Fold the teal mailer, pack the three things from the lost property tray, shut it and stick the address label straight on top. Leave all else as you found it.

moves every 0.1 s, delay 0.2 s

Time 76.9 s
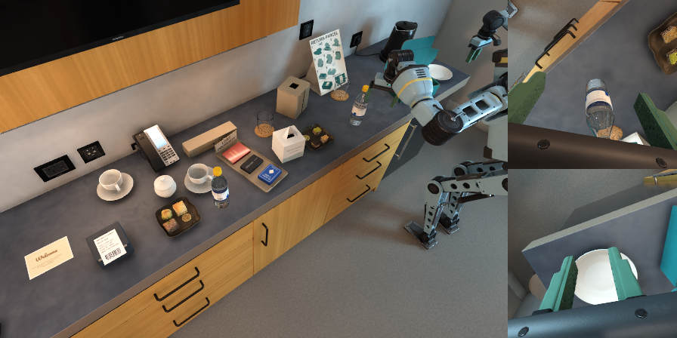C549 R786724638500600500413500451036e863659633 L625707521496600507406494532100e653676449

L469502455497507499500
L469504456497508500500
L469507457498508500500e508496489
L470511457497508500500
L471515458497508500500
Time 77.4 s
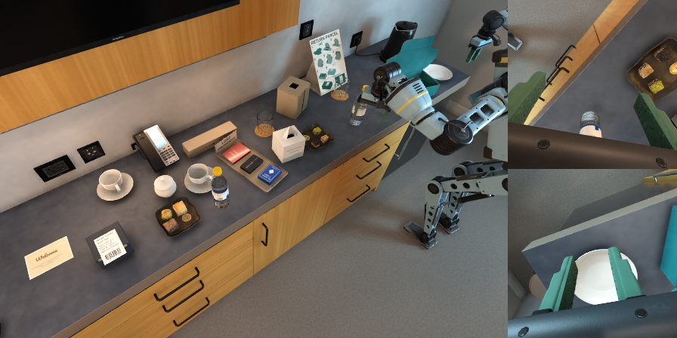C549 R786724638500600500413500451036e863659633 L608709497499600504411498546100e659678442

L471521460497508500500
L474523463498507500500
L484515477498505500500
hold
L499500502
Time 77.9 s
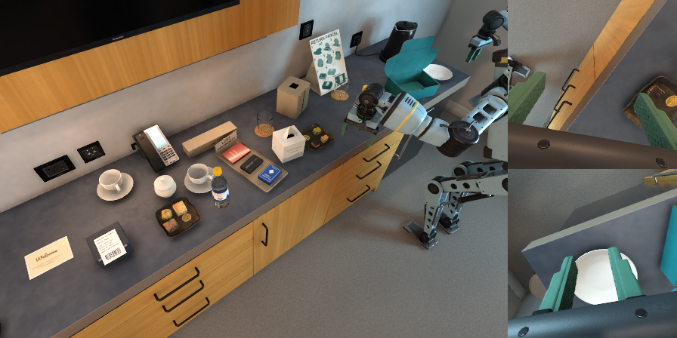C549 R786724638500600500413500451036e863659633 L595719477501600500418501557100e660677440

hold
hold
L500501500
hold
L500500500 B500502499
B499505498
